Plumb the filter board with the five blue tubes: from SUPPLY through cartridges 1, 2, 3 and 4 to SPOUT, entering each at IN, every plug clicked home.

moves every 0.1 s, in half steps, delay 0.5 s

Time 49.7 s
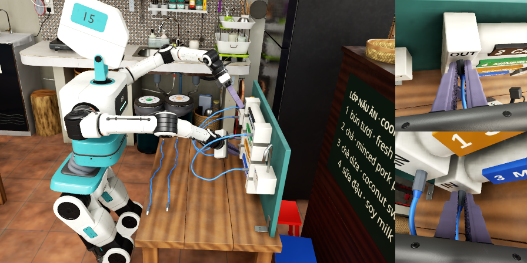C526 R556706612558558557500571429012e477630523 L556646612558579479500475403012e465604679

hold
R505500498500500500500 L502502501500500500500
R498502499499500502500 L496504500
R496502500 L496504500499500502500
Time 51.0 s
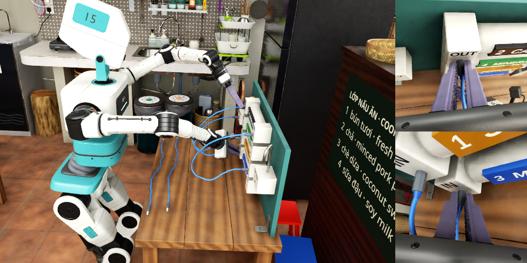C526 R556706612557558558500571429012e477629522 L556646612558579479499474403012e464604680

hold
hold
R490490488499506502500 L490486505500494500500
R478478473497512503500 L476472512502488501500
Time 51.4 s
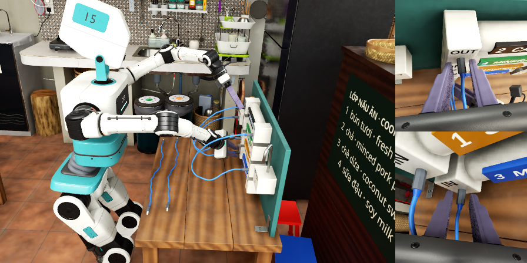C526 R555706612557559558500570429028e477629522 L555647612557579479500475403028e464604680

R467468458495516507500e493458461 L464466521503480503500e479466505
R457466450492522510500 L455470530503474503500
R449468438489528511500 L446486542505470504500
R440474432489530513500 L439506550505468504500
R434482430488530515500 L437522553504468506500
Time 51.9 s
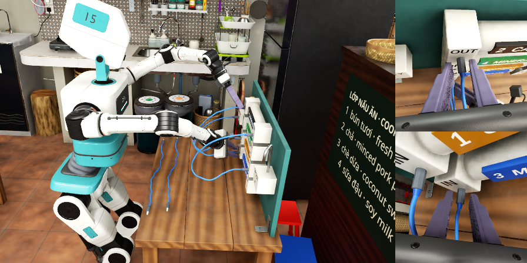C526 R554705610558560556497570429028e476627518 L554645613558579481503475403028e463602680

R427492432488532515500e482452485 L437534553504466506500
R424500435488534515500e485458494 L436542551505466504500
R423506437486534514500e489466502 L435548548505466504500
R421510438486532514500e491472507 L437552549504466506500
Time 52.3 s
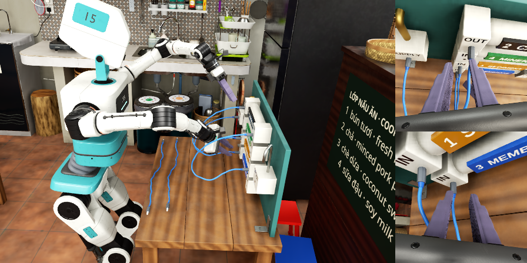C526 R543698598562566541479565427028e473616509 L543640621559581495523478405028e457596684

R420514440486532514500e492476510 L437558547504468506500
R420514440486532514500e494480515 L439560543504468506500e495502507
R419514437486534514500 L438560541504466506500e499502502
R421516438486534514500 L438562539504466506500e504506500
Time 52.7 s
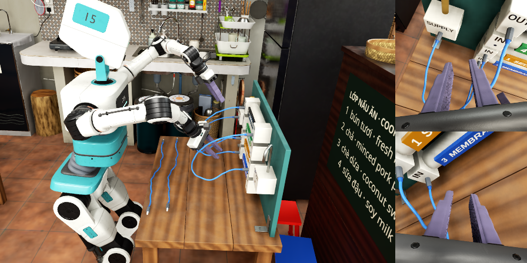C526 R527696584562576520456555430028e470607507 L529648632556582512547481414028e452595689

R423518437484532515500 L439566537504466506500
R424518435484532515500 L440566535504468506500
R427518434485532516500 L439568531504468506500
R432518432485532516500 L442568529504468506500
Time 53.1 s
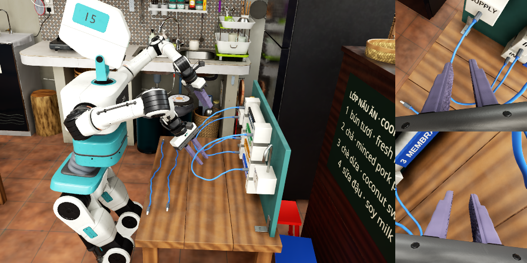C526 R510698571557582498435544438028e469602508 L515661643548583528568486428028e451596691

R439516428486532514500 L443570528504468506500
R448516429486532514500 L443570526504468506500
R456514430485532516500e502506490 L445570522502468505500e523526485
R469514430485532516500 L448570519503468503500
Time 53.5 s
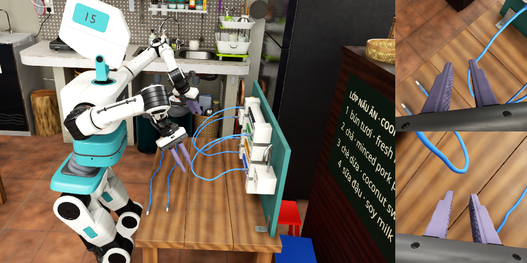C526 R493701557545586476417530452028e469602510 L501675651536584541584491447028e453600691

R482514433486530514500 L449568515503470503500
R495514445486528514500 L459562512502472505500
R506512455487526512500 L470556510502474505500
R512512473490518509500 L487540506501482503500
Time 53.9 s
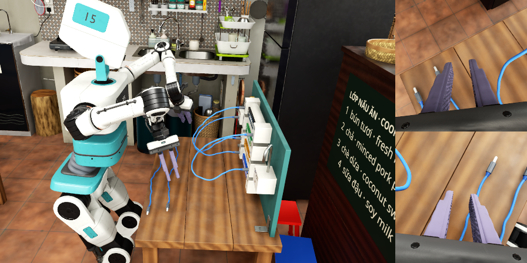C526 R480705541527587459406516472028e469603507 L489691657521583551595495469028e459605689

R511510487495510507500 L499520502501490503500
R507504498499504502500 L502506501
R502502501 L502502501
hold
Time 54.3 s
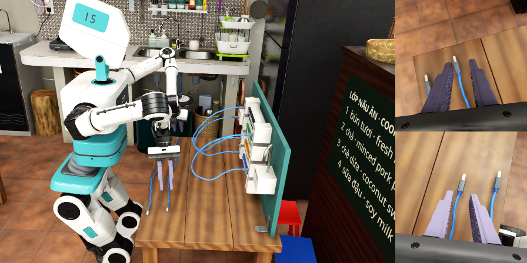C526 R477708528507584446400504493028e469607504 L479705660506582557600499491028e464613686

hold
R498520493498500499500 L500520506498498499500
R499538485e509534493 L500540513
R501542485e509546482 L501542513500498500500e501540513
